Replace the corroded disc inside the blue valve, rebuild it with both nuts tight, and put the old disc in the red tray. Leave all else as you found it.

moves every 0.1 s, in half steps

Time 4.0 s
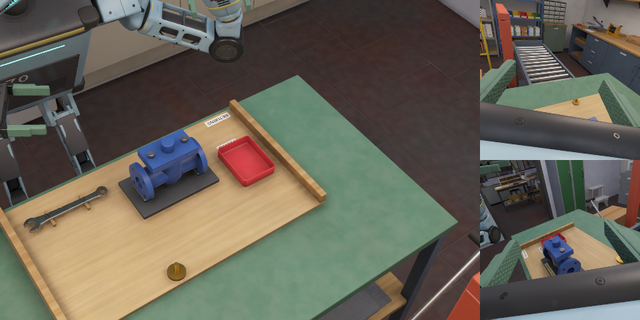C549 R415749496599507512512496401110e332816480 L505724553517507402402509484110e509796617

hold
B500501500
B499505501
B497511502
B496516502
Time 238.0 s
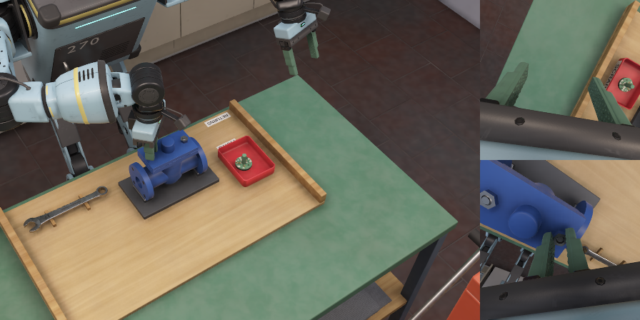C549 R466796509500600499472499404017e390751502 L559780575530592474435500424080e551752662

R496500503500608500500
R497500505500608500500
R497500505502610500500
R497500505502608498500
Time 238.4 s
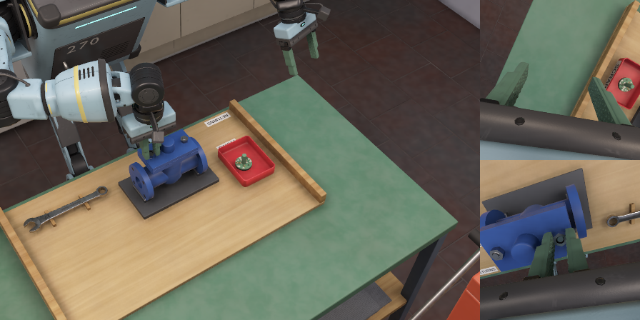C549 R466796509500600499410500456017e389748503 L559780575530592474435500424080e551752662

R497500505500608500500
R497500505502608500500
R499500504502610500500e499488504
R499500504502608500500
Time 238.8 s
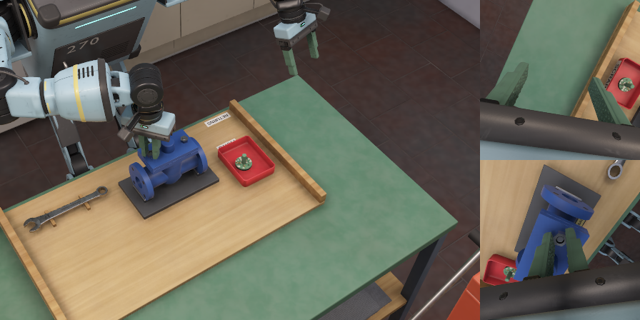C549 R465796509500600500407500537017e389746503 L559780575530592474435500424080e551752662

R499500504500604498500
R499500504500582500500
R501500504502556500500
R501500504500536500500
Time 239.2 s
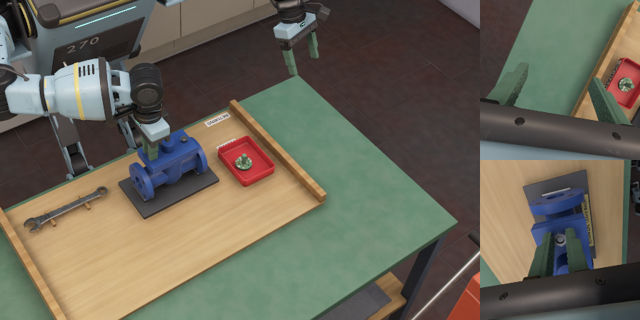C549 R465796509500600499443501582017e389745503 L559780575530592474435500424080e551752662

R501500504500522500511
R501500504502510500500
hold
hold
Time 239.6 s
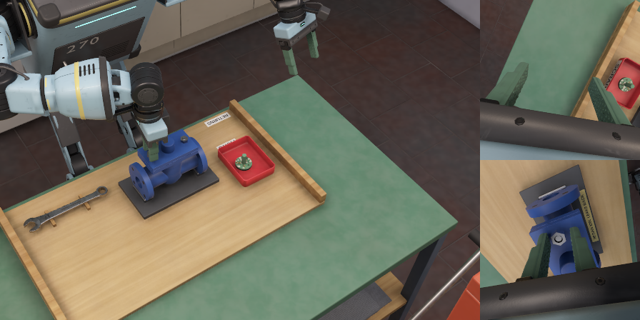C549 R465796509500600500456500590028e389745503 L559780575530592474435500424080e551752662

R500500498500492500500
R500500498500454500500
R500500500500416500500e500500500
R500500500500398500500
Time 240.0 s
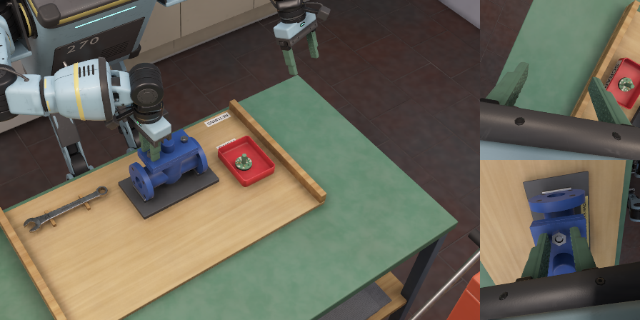C549 R465796509500600500429500570028e389745503 L559780575530592474435500424080e551752662

R500498500500394500500
R500500500500396502500
R500500500498396500500
R500500502500394500500
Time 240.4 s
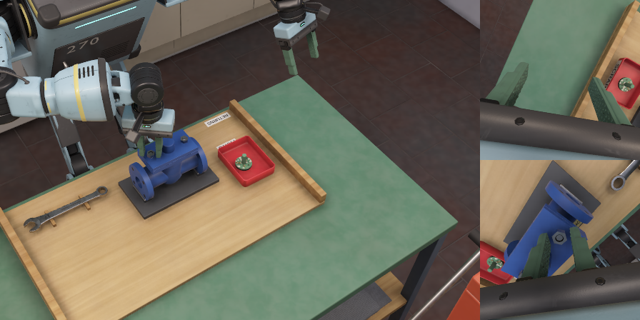C549 R465796509500600500400500497028e389747503 L559780575530592474435500424080e551752662

R500500500500396502500
R500500500500396500500
R500502500500394500500
R500502500500394502500e500502500
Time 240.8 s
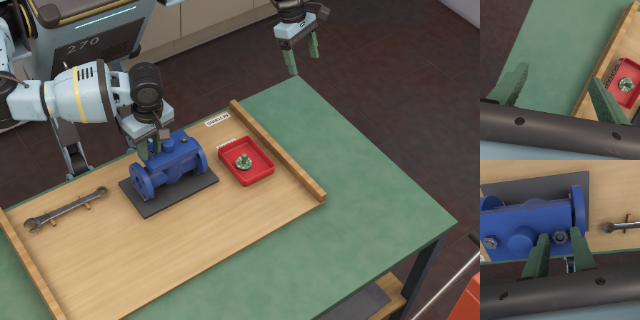C549 R465796509500600500433500426028e389750502 L559780575530592474435500424080e552752662

R500500500500394502500
R500498500500394500500
R500500500500396500500
R500500500500394500500
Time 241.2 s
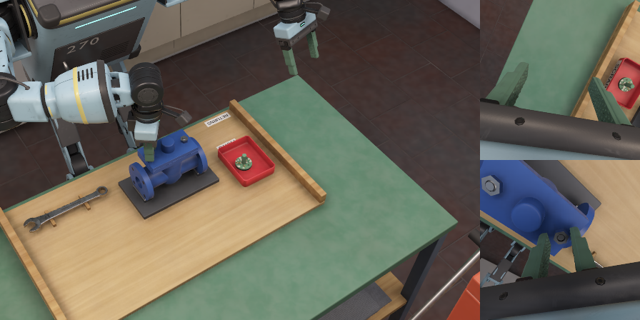C549 R465796509500600500497500400028e389751502 L559780575530592474435500424080e552752662

R500500500500394500500
R500500500500396502500
R500500500500396502500
R500500500500394500500e500498500
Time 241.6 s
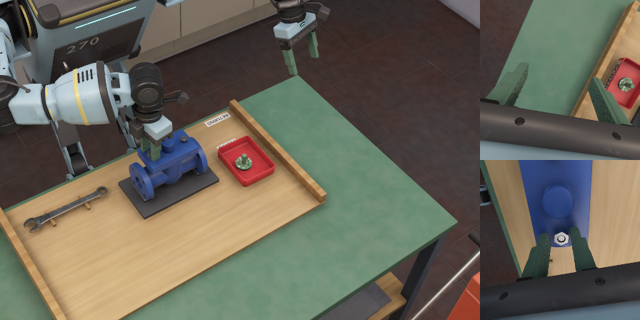C549 R465796509500600500576500436028e390753502 L559780575530592474435500424080e551752662

R500500500500394500500
R500500500500396500500
R500502500500396502500
R500500500500394502500
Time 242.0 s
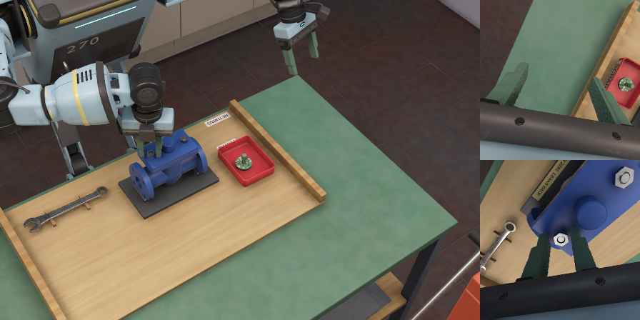C549 R465796509500600500600500501028e390753502 L559780575530592474435500424080e551752662

R500500500500394500500
R500500500500394500500
R500500500500404502500
R502500500500440502500
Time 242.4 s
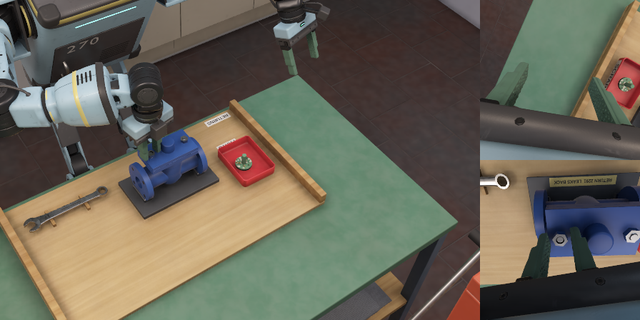C549 R465796509500600500563500578028e390755502 L559780575530592474435500424080e551752662

hold
hold
hold
R498500500500500500473
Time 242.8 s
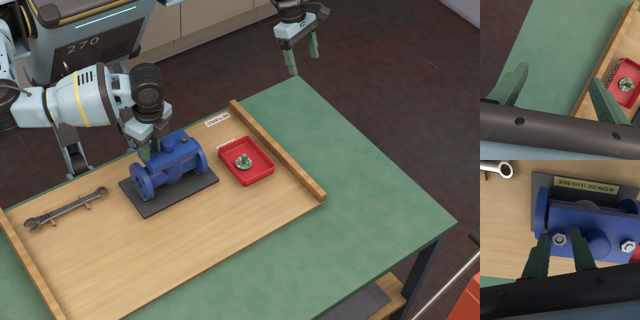C549 R465796509500600500556500583028e390755502 L559780575530592474435500424080e551752662

hold
R500500500
hold
R500500502500524498500
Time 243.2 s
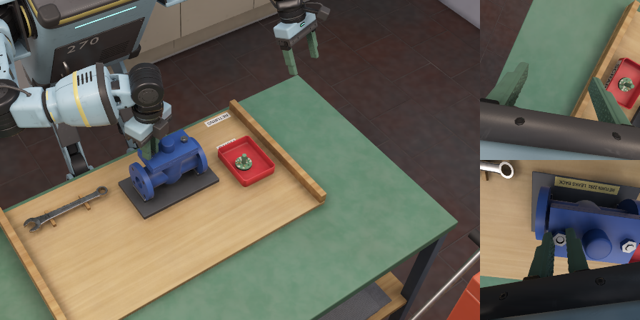C549 R465796509500600500556500583017e390755502 L559780575530592474435500424080e551752662

R500500502500568498500e500494500
R500500502500600500500
R500500502500608500500
R500500500500610498500
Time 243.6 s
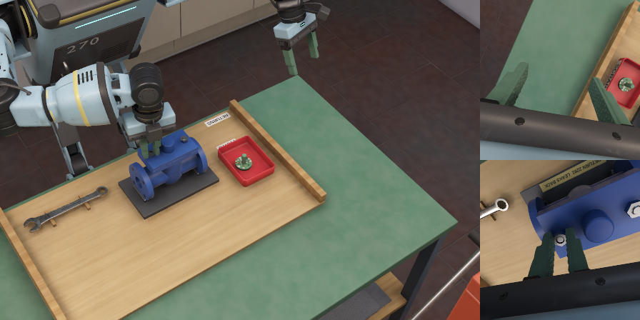C549 R465796509500600500595500532017e390754502 L559780575530592474435500424080e551752662

R500500500500608498500e498490500
R500500500500608498500
R498500500500608498500
R498500500500608498500
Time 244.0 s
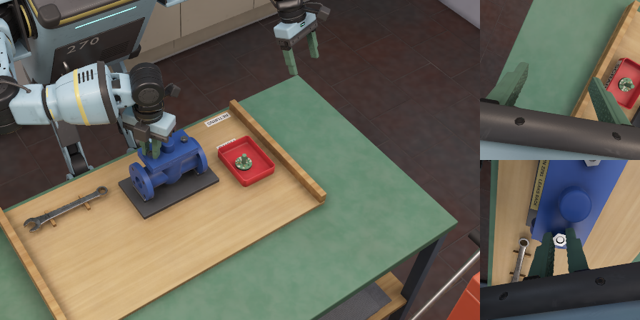C549 R466796509500600500592500461017e390753502 L559780575530592474435500424080e551752662

R498500500500608500500
R496500501500608500500
R496500501500610498500e498488500
R496500501500610500500
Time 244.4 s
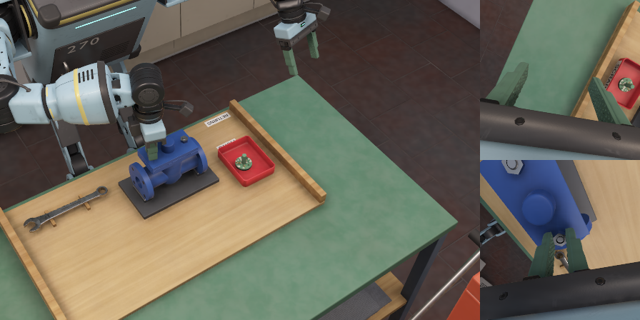C549 R466797509501600500524499403017e390751502 L559780575530592474435500424080e552752662

R496500503500610500500
R496500503500608500500
R496500503500610500500
R496500503500608500500
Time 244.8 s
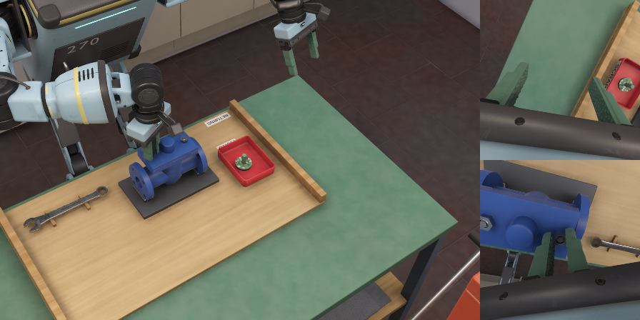C549 R466797509500600499453500412017e389750502 L559780575530592474435500424080e551752662

R497500505502608500500e496490501
R497500505502608500500
R497500505500608500500
R497500505500610500500
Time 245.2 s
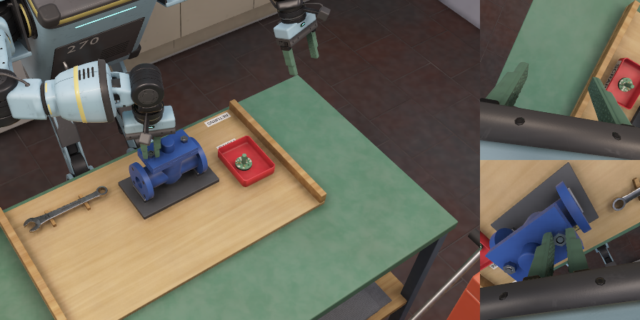C549 R466797509500600499401500487017e389748503 L559780575530592474435500424080e551752662

R497500505502608498500
R499500504502608498500e496486503 Le500500500
R499500504502608500500
R499500504500594500500
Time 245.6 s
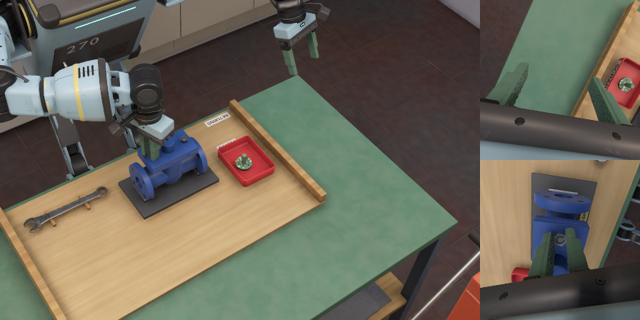C549 R465797509500600499424501564017e389745503 L559780575530592474435500424080e551752662

R499500504500566500500
R501500504502544500500
R501500504502528500500
R501500504500516500511
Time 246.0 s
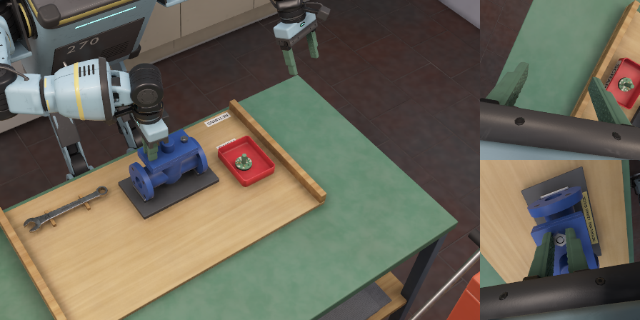C549 R465797509500600499453500588017e389745503 L559779575530592474435500424080e551752662

hold
hold
hold
R500500498502476500500
